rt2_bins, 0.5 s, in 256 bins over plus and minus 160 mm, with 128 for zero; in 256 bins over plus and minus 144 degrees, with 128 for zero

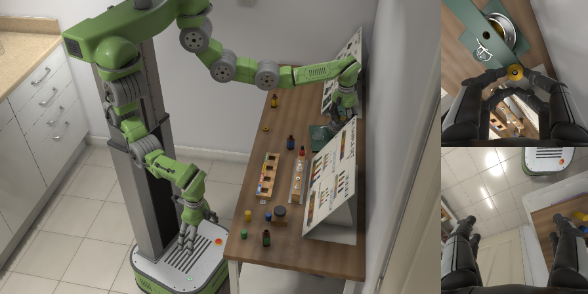R 413 -320 172, 0 0 -100, 0 100 0, 126, tips 18 -74 147, 18 74 147, -18 74 147, -18 -74 147. L 592 452 177, 0 0 -100, 98 -20 0, 23, tips 18 20 147, 18 -19 146, -18 -7 142, -18 7 142. Base. Camera 1034 -1022 1350, -44 61 -66, 84 54 -6

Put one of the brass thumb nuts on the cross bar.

0 128 128 128 128 128 128 0 128 128 128 128 128 128 128 128 128 128 128 128 118 137 128 128 128 76 238 128 128 128 128 128 128 128 128 128 128 128 128 128 128 128
